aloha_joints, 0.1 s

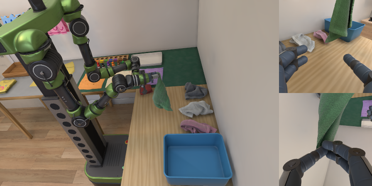R joints -9 -3 134 12 -48 -131, 556 -37 412, 52 74 -42, -85 41 -33, 0, tips 0 -5 143, 12 3 144, -12 7 145. L joints 26 -10 102 78 -112 6, 464 157 197, 68 -68 -26, -71 -71 0, 69, tips 0 43 145, 12 -42 146, -12 -42 146. Torso joints 718. Base. Camera 651 -893 1062, -18 73 -66, 98 9 -17
[0.458, -0.183, 1.779, 1.362, -1.956, 0.112, 0.54, 0.000, 0.043, 0.145, 0.012, -0.042, 0.146, -0.012, -0.042, 0.146, -0.156, -0.049, 2.344, 0.211, -0.840, -2.285, 0.00, 0.000, -0.005, 0.143, 0.012, 0.003, 0.144, -0.012, 0.007, 0.145, 0.718, 0.000, 0.000, 0.000]

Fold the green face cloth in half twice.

[0.458, -0.183, 1.779, 1.362, -1.956, 0.112, 0.55, 0.000, 0.043, 0.145, 0.012, -0.042, 0.146, -0.012, -0.042, 0.146, -0.157, -0.050, 2.344, 0.211, -0.838, -2.287, 0.00, 0.000, 0.005, 0.138, 0.012, -0.002, 0.141, -0.012, -0.002, 0.141, 0.718, 0.000, 0.000, 0.001]
